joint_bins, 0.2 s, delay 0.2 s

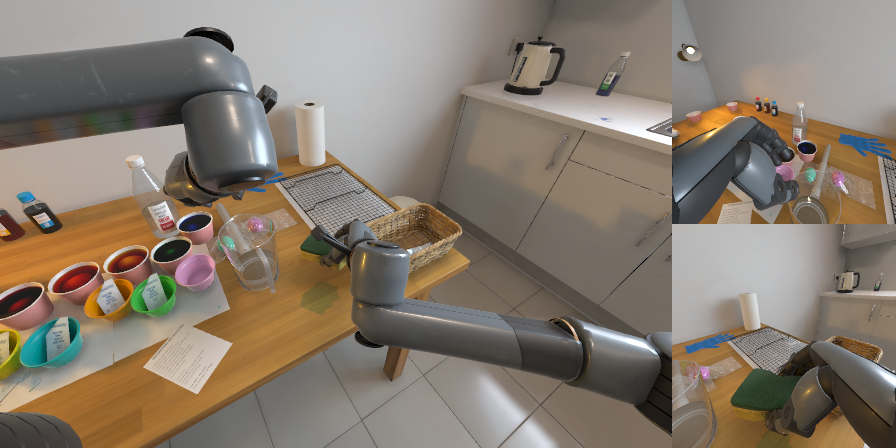R joints 61 35 -74 118 12 -73 128, 534 128 138, 23 60 -77, 96 -25 9, 41, tips 16 14 124, 26 72 125, 6 71 125, -13 41 66. L joints 102 95 -76 131 -112 113 -29, 461 298 299, 57 11 -81, 7 -99 -8, 31, tips 17 -23 123, 26 -70 125, 6 -70 124, -13 -41 67. Torso joints 543. Camera 133 22 548, 75 19 -64, 25 -97 0

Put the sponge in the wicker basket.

132 148 135 123 159 167 92 68 128 128 128 128 128 128 128 128 128 128 128 128 128 128 128 128 128 128 128 83 128 128 128 128 128 128 128 128 128 128 128 128 128
